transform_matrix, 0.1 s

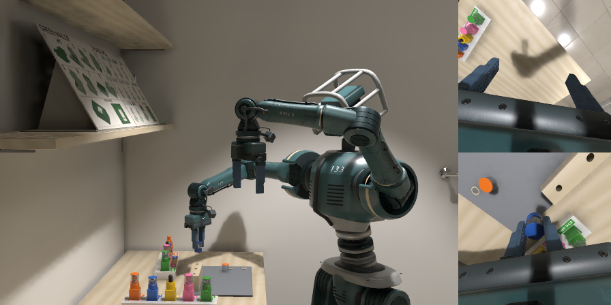R 360 -462 982, -1 0 -100, 89 45 -1, 27. L 488 130 1289, 0 0 -100, 0 100 0, 110. Base. Camera 1217 1366 1485, -48 -88 -7, -88 48 0
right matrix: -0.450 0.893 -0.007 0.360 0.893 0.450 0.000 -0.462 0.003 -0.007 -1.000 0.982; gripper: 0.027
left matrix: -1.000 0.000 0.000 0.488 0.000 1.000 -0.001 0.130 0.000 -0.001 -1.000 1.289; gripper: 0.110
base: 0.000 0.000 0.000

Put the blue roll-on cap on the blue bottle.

right matrix: -0.504 0.864 -0.008 0.371 0.864 0.504 -0.011 -0.514 -0.005 -0.012 -1.000 0.994; gripper: 0.000
left matrix: -1.000 0.000 0.000 0.488 0.000 1.000 0.000 0.130 0.000 0.000 -1.000 1.289
